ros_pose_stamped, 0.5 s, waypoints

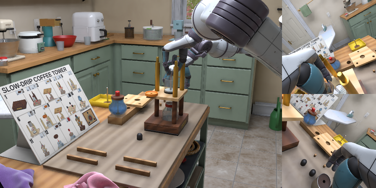R 729 -106 112, -1 0 -100, 90 43 -1, 60, tips 21 18 153, 33 98 155, 9 98 154. L 651 165 260, 12 0 -99, -95 -28 -11, 0, tips 21 -47 153, 24 -71 154, 9 -55 78. Base. Camera 158 1355 559, 45 -84 -30, -88 -47 0
right_pose: {position: {x: 0.7289, y: -0.1058, z: 0.1121}, orientation: {x: -0.532, y: -0.847, z: 0.004, w: 0.002}}
right_gripper: {position: 0.0599}
right_thumb: {thumb_x: 0.0213, thumb_y: 0.0177, thumb_z: 0.1533}
right_index: {index_x: 0.0335, index_y: 0.0981, index_z: 0.1545}
right_middle: {middle_x: 0.0088, middle_y: 0.0979, middle_z: 0.1544}
left_pose: {position: {x: 0.6506, y: 0.1646, z: 0.2603}, orientation: {x: -0.800, y: 0.598, z: -0.049, w: 0.035}}
left_gripper: {position: 0.0000}
left_thumb: {thumb_x: 0.0215, thumb_y: -0.0473, thumb_z: 0.1527}
left_index: {index_x: 0.0243, index_y: -0.0713, index_z: 0.1544}
left_middle: {middle_x: 0.0086, middle_y: -0.0554, middle_z: 0.0785}
base: {forward: 0.0000, left: 0.0000, turn_left: 0.000}

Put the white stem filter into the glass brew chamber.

right_pose: {position: {x: 0.7274, y: -0.1079, z: 0.0794}, orientation: {x: -0.532, y: -0.847, z: 0.000, w: 0.000}}
right_gripper: {position: 0.0600}
right_thumb: {thumb_x: 0.0214, thumb_y: 0.0182, thumb_z: 0.1533}
right_index: {index_x: 0.0335, index_y: 0.0979, index_z: 0.1545}
right_middle: {middle_x: 0.0088, middle_y: 0.0980, middle_z: 0.1544}
left_pose: {position: {x: 0.6503, y: 0.1635, z: 0.2931}, orientation: {x: -0.799, y: 0.598, z: -0.049, w: 0.035}}
left_gripper: {position: 0.0006}
left_thumb: {thumb_x: 0.0211, thumb_y: -0.0430, thumb_z: 0.1530}
left_index: {index_x: 0.0232, index_y: -0.0756, index_z: 0.1548}
left_middle: {middle_x: 0.0086, middle_y: -0.0554, middle_z: 0.0783}
base: {forward: -0.0001, left: 0.0001, turn_left: 0.000}
